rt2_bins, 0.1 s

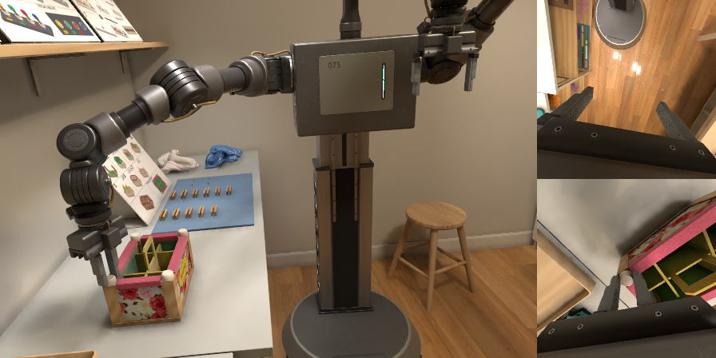R 568 -623 128, 1 0 -100, -92 39 -1, 24. L 357 150 439, 0 0 -100, 0 100 0, 110. Base. Camera 1266 -248 576, -94 -2 -34, 0 100 -8

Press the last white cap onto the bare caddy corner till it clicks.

0 128 128 128 128 128 128 255 128 128 128 128 128 128 0 128 128 128
